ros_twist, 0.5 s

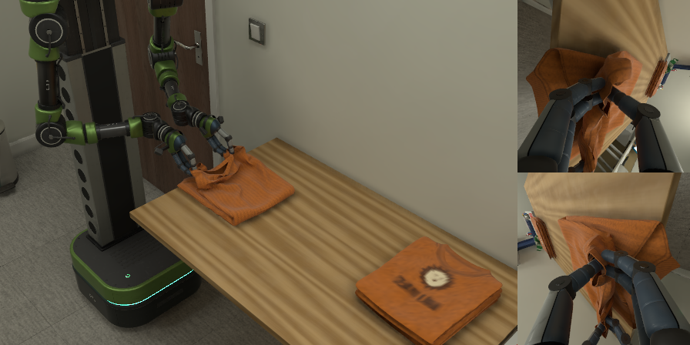R 422 42 850, 75 5 -66, -66 -4 -75, 0, tips 0 -7 146, 12 5 147, -12 4 146. L 422 212 850, 74 18 -65, 64 15 76, 0, tips 0 9 146, 12 -6 146, -12 -5 146. Base. Camera 1893 -1016 2109, -60 56 -58, 68 73 0

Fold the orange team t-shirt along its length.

right_twist: {linear: {x: -0.028, y: -0.001, z: -0.039}, angular: {x: 0.00, y: -0.08, z: 0.00}}
right_gripper: {position: 0.000}
right_thumb: {thumb_x: 0.000, thumb_y: 0.000, thumb_z: 0.000}
right_index: {index_x: 0.000, index_y: 0.000, index_z: 0.000}
right_middle: {middle_x: 0.000, middle_y: 0.000, middle_z: 0.000}
left_twist: {linear: {x: -0.027, y: -0.002, z: -0.039}, angular: {x: 0.01, y: -0.07, z: -0.02}}
left_gripper: {position: 0.000}
left_thumb: {thumb_x: 0.000, thumb_y: 0.000, thumb_z: 0.000}
left_index: {index_x: 0.000, index_y: 0.000, index_z: 0.000}
left_middle: {middle_x: 0.000, middle_y: 0.000, middle_z: 0.000}
cmd_vel: {linear: {x: 0.000, y: 0.000}, angular: {z: 0.000}}
